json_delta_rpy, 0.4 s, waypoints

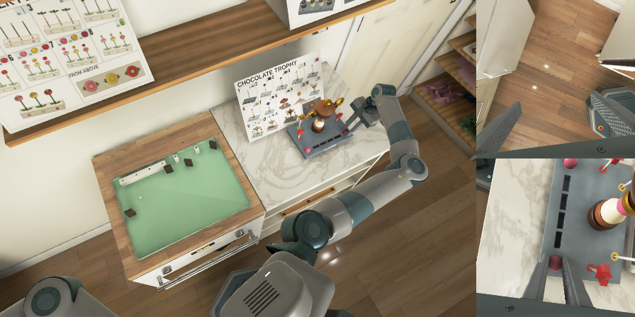R 89 -862 916, 19 16 -97, 85 -53 8, 24. L 560 553 1072, 0 0 -100, 0 -100 0, 128. Base. Camera 119 8 2063, 25 -38 -89, -85 -52 -2

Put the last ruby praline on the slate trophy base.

{"right": {"position": {"x": 0.1, "y": -0.9, "z": -4.5}, "rotation": {"roll": 0.8, "pitch": 2.0, "yaw": -0.1}, "grip": 0.13}, "left": {"position": {"x": -0.2, "y": 0.3, "z": -0.1}, "rotation": {"roll": -0.1, "pitch": -0.1, "yaw": 0.0}}, "base": {"forward": 0.1, "left": 0.0, "turn_left": 0.0}}
